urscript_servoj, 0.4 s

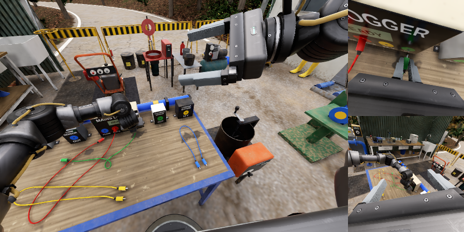R joints 102 45 -39 143 -63 1 -62, 390 -77 546, 41 87 -28, 87 -29 39, 110. L joints 79 20 -94 88 -74 -39 -16, 635 159 61, 49 9 -86, 18 -98 0, 13. Torso joints 742. Base. Head -7 45. Camera 131 -10 640, 70 -9 -71, -13 -99 0
servoj([1.7777, 0.7914, -0.6818, 2.4924, -1.0977, 0.0154, -1.0734]) # right
rq_move(0) # right
servoj([1.3789, 0.3415, -1.6402, 1.5272, -1.2922, -0.6866, -0.2742]) # left
rq_move(224) # left
set_torso([0.742])
set_base([0.000, 0.000, 0.0000])
set_head([-0.1282, 0.7875])

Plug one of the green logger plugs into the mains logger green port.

servoj([1.3832, 0.3381, -1.6388, 1.4678, -1.2529, -0.6665, -0.3413]) # left
rq_move(254) # left
set_base([0.000, 0.000, 0.0004])
